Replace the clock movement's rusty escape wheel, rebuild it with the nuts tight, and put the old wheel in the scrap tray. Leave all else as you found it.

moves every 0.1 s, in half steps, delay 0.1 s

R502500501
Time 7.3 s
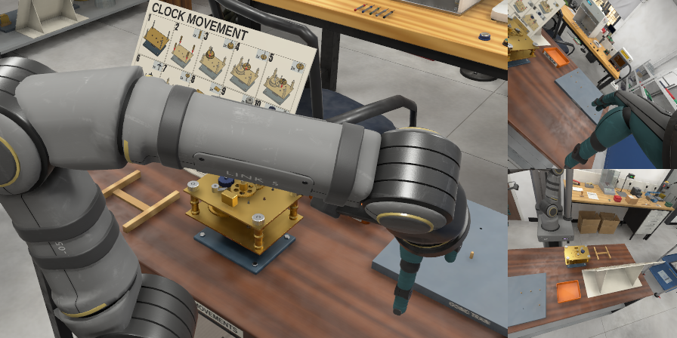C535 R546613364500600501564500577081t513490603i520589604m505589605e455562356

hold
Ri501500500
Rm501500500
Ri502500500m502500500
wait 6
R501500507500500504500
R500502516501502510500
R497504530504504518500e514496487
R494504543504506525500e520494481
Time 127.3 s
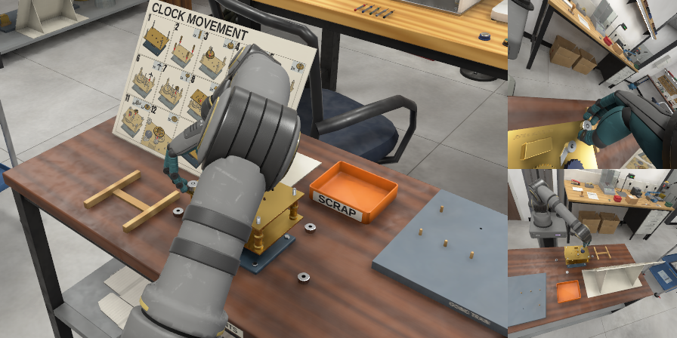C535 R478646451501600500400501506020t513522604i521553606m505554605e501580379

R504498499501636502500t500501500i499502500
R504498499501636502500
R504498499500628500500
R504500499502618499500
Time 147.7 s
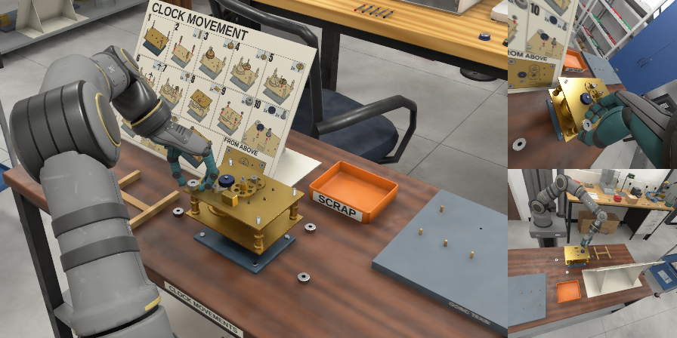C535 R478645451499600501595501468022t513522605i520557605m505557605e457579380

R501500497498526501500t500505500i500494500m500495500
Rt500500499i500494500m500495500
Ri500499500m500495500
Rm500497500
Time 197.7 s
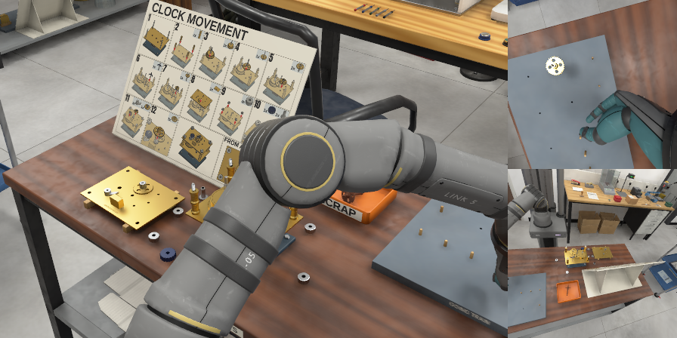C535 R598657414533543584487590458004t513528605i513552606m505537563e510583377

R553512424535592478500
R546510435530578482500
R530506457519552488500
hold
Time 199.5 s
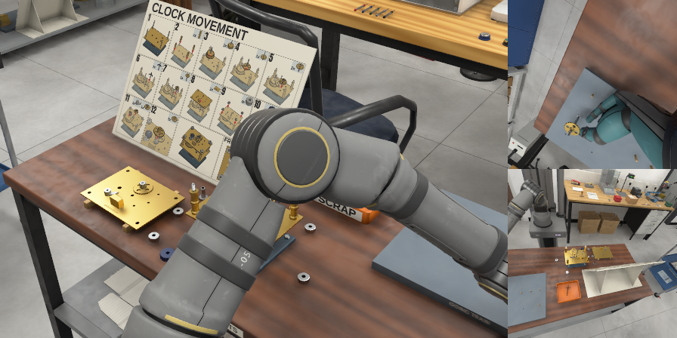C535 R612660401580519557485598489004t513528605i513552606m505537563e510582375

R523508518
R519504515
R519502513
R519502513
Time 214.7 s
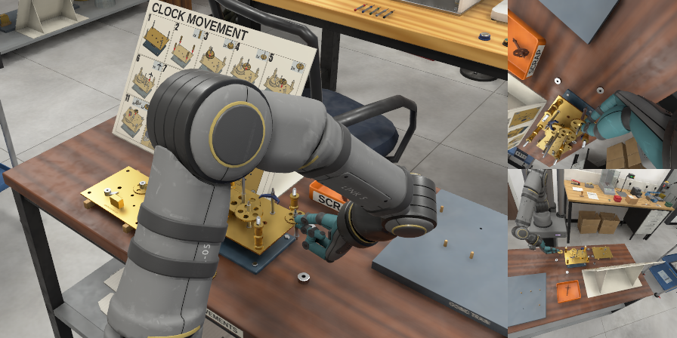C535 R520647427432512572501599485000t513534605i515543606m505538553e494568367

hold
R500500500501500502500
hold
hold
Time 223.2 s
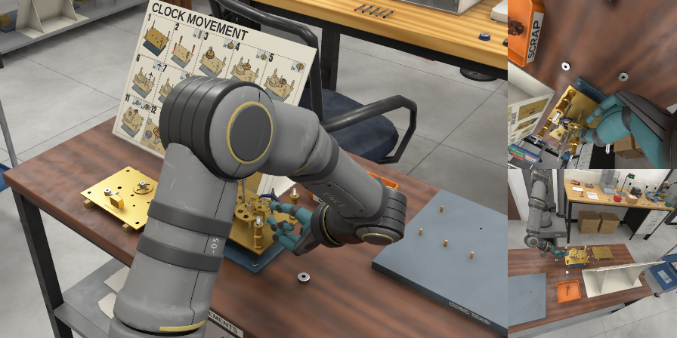C535 R511652438432500573488599488006t513525605i513552605m505536559e495573374

R533482466m500500502
R533476464t500501500
R530478467i500499500m500501501
R520484477m500501501
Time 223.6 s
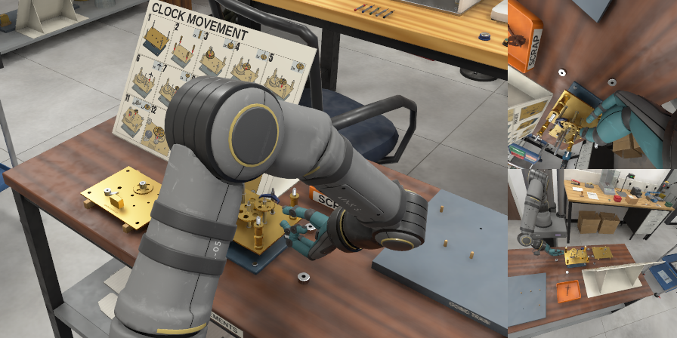C535 R516649432432500574488599488004t513527605i513552605m506536561e496572372

hold
hold
Rm500500501
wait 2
Rt500499500i500502500
Rt500491501i500512502m499501509
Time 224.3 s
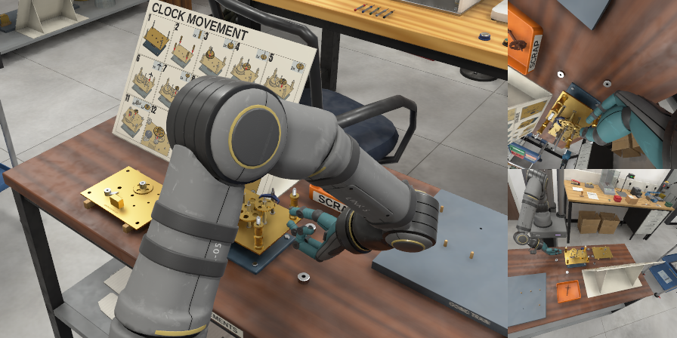C535 R518648430432500573488599488004t513527605i513551605m506536563e497571370

Rt500478502i501524502m498511528
Rt500468499i504531499m498533539
Rt500471497i504526497m499549531
Rt500481497i506516497m502538515
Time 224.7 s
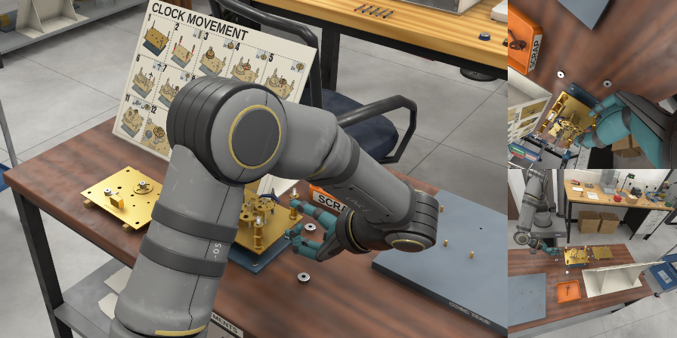C535 R518648430432500573488599488038t512508607i514573607m504546590e497571370

Rm502525503
hold
hold
hold
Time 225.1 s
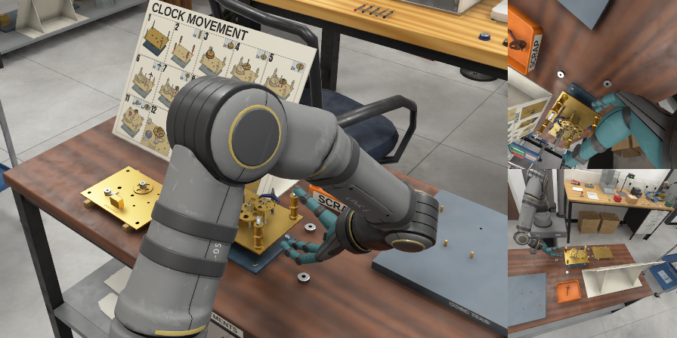C535 R518648430432500573488599488081t512490603i520589604m505588606e497571370

R496478506499490490500t500506501i500495501m500496499
R487456511496482480500t500508501i500493501m500493500
R480436515493474473500t500508501i500489501m500489500
R476430516493472471500t500508500i500493500m500493500
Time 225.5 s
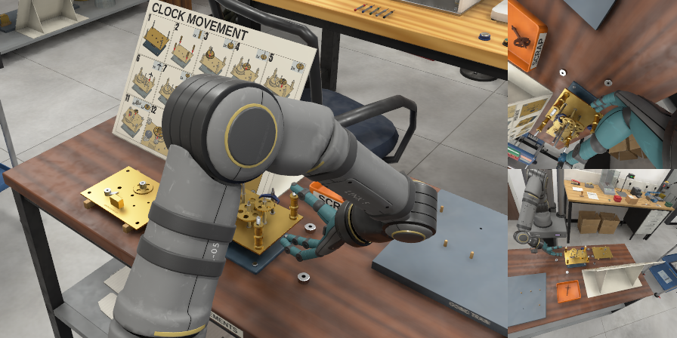C535 R517645431429504570493599487078t513495604i520584605m505585605e495570369

R474428517492470469500t500511500i500491500m500491500
R474428517492470469500t500511500i500490500m500488500
R474428517492470469500t500512500i500489500m500488500
R474428519492472469500t500512500i500489500m500488500
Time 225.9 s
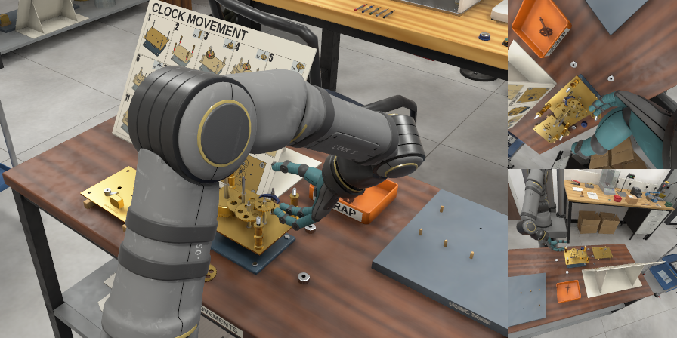C535 R512634433420521557513598483054t513506605i520573606m505574605e489566363

R471434520492472469500t500511500i500489500m500488500
R462444525492470469500t500509500i500494500m500495500
R436458537492464463500t500503500i500495500m500495500
R406470553490456455500i500498500m500499500
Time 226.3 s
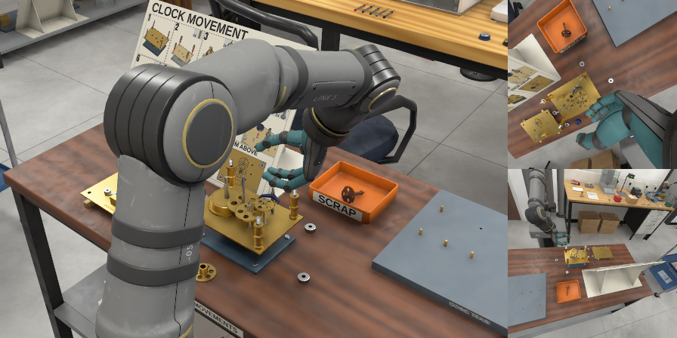C535 R507623436417538541534592482028t513519605i520560606m505560605e486564360

R371480570488446443500t501509497i500493498m500493498
R345488585487438433500t500502500i500499500m500499500
R327492591491434427500t501509498i500495499m500496499e421536569
R322494593499432425500t500497501i500502501m500502501
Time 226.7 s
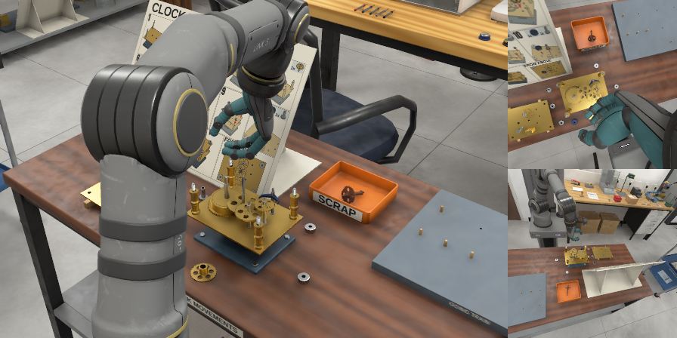C535 R484620448429569509569572493019t513524604i520556605m505556605e476567368

R322504588507430422500
R332524579515430424500
R362576561527430426500i500501500
R398626543539430431500
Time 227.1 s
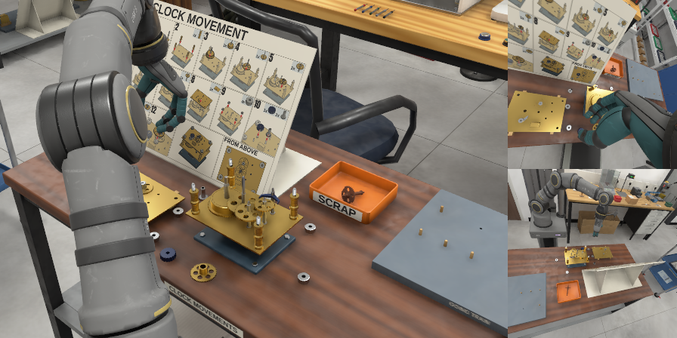C535 R459622460462592491589539524022t513523604i520557606m505557605e463575377

R427660528543432436500
R441668519542434440500
R454646513535442451500
R467616508528454464500
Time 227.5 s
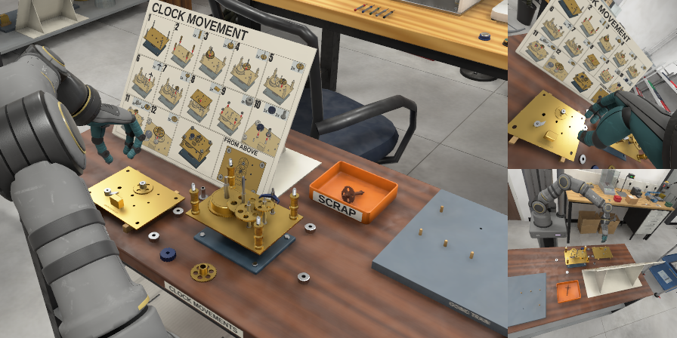C535 R444649468506599508576490565023t513522604i520557605m505557605e444581373

R484570503517472480500
hold
hold
hold
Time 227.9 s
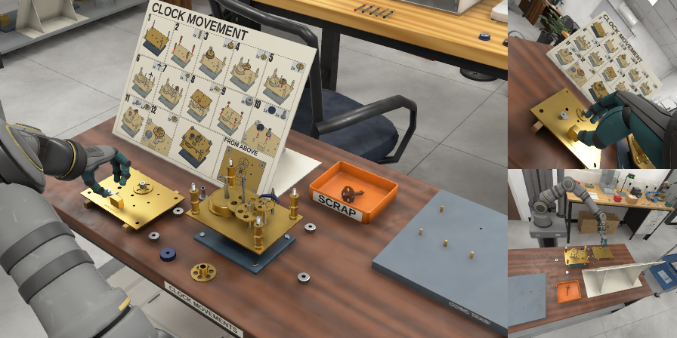C535 R440660469516597519562475574023t513522604i520557605m505557605e439585372

R504502499500500500500
hold
R504506499500502500500
R504516499500506500500
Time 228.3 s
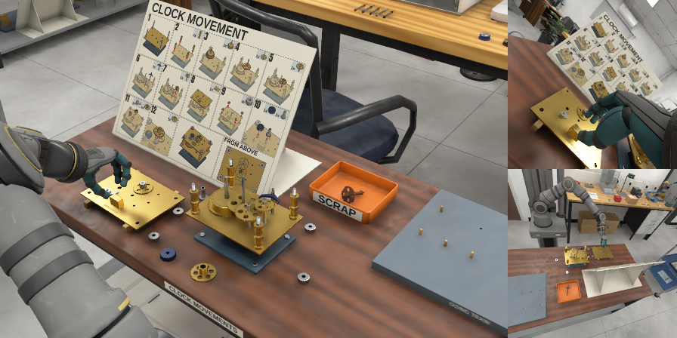C535 R440661469516597520562475575023t513522604i520557605m505557605e438585371

R504526499
R504530499
R504528499500502500500
R504526499
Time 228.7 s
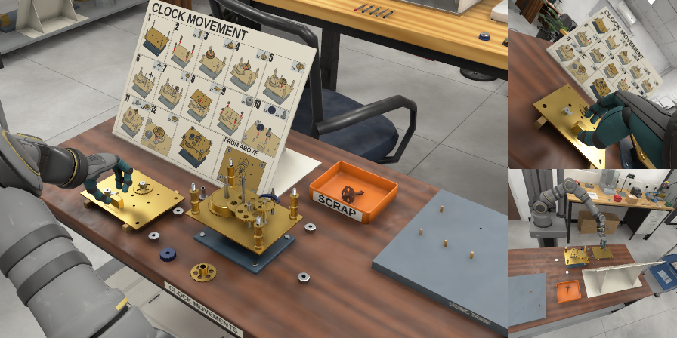C535 R441664469517597519563475573023t513522604i520557605m505557605e437587372

R502520499
hold
R503508501
hold
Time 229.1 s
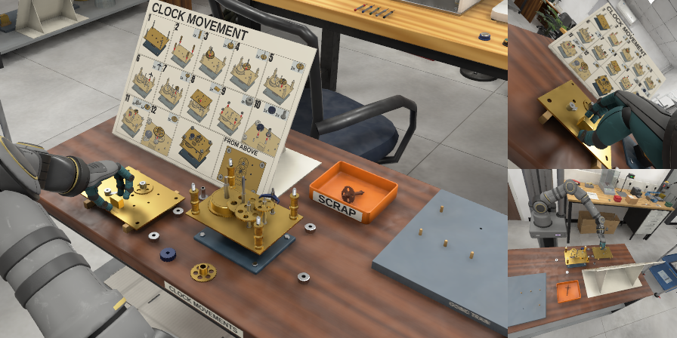C535 R441667468517597519564474573022t513523604i520557605m505557605e436589373

Rt500498501
hold
Rt501500501i500497500m500497500
Rt501503501i500495500m500495500
Rt501504500i500495500m500494500
Rt501504500m500494500
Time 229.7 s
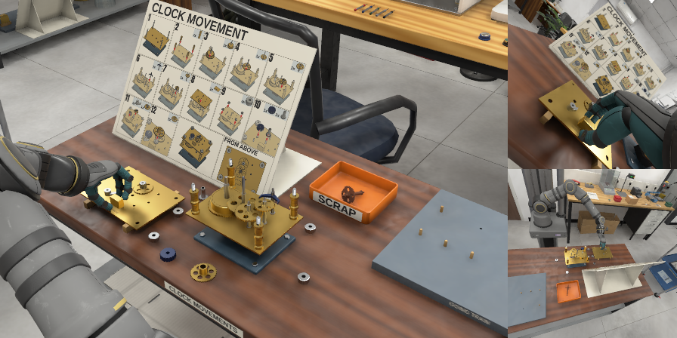C535 R440667469517597519564475573018t512524604i520555606m505555606e436589373

Rt500504500i500500499m500500499
hold
Rt500498500i500498500m500498499
Rt501506498i499493499m500492498
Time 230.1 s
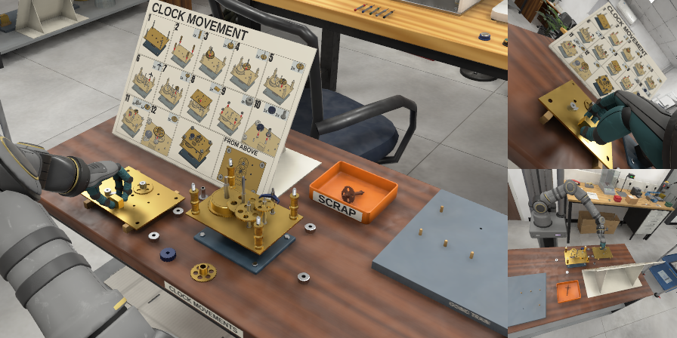C535 R440668469517597519564475573012t513530604i520554605m505554605e436589373

Rt502514495i498489497m500488496
Rt503521491i498487495m499487494
hold
R501502497505500496500m499488495
R501500497512500490500
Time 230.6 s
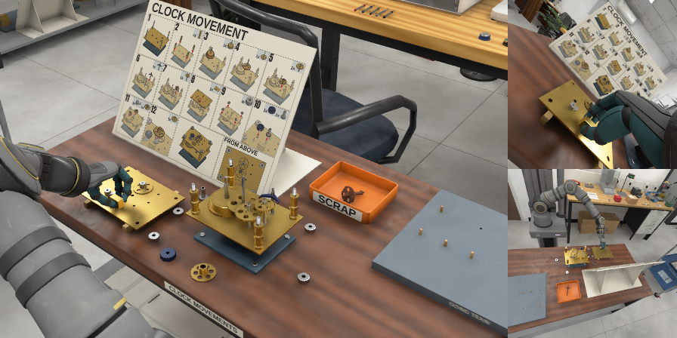C535 R441668469517597519564475573008t513531603i520551605m505551605e436589373

R501498496518500484500
R501494497520500483500
R501486497517500486500
R502478499
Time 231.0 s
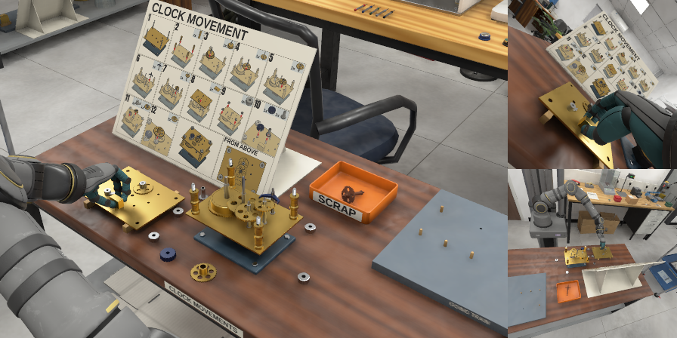C535 R440668469523594527562465570008t513531603i520551605m505551606e432592371

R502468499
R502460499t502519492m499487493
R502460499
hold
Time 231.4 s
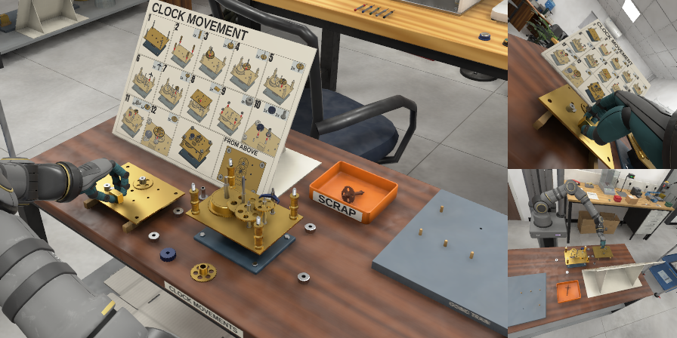C535 R440664469526592530560460569008t513531603i520552605m505551606e431591369

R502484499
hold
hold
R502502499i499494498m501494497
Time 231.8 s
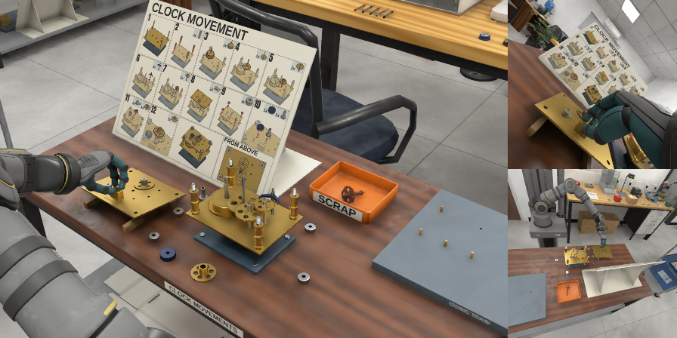C535 R441660469526592530560460569000t513539601i519545603m504544603e432589368

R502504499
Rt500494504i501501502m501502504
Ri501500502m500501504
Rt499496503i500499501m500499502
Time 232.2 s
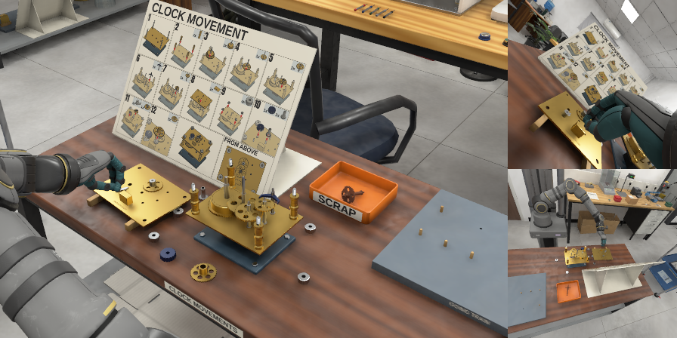C535 R440661469527591531560459569000t514538602i520546605m505543604e432590368

Rt499492501i500503500m500506500
Rt499488501i500509500m500512500
R504500501t499487500i500511500m500514500
R510500505494504506500t500491500
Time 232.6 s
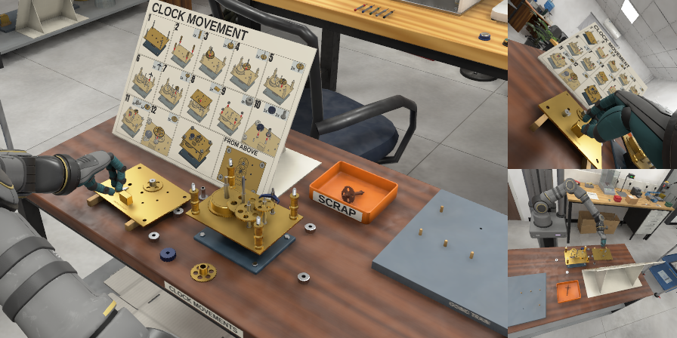C535 R440661469527591531560459569010t513528604i520551605m505551605e432590368

R516502510488506510500m500504500
R521502514484508516500
R521504514484508516500
R518508511487506512500
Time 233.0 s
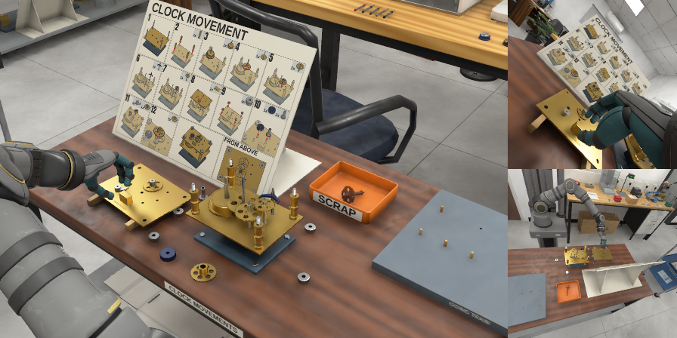C535 R442661470523594525564466569023t513522604i520557605m505557605e434589371

R513514506492504507500
R507520502495502504500
R504524501
R503526501
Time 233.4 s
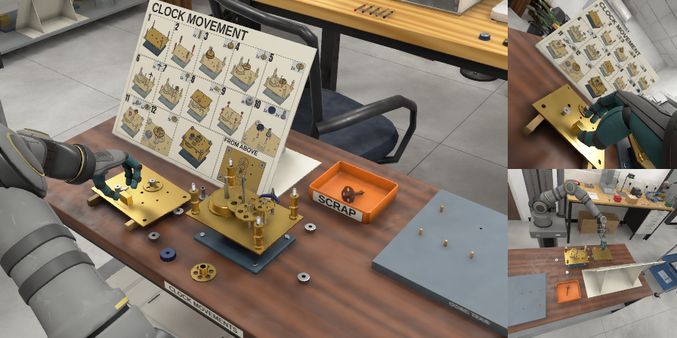C535 R444664471519596519568473569023t513521604i520557605m505557605e437589375

R502524499
R502518499
hold
Rt500499501
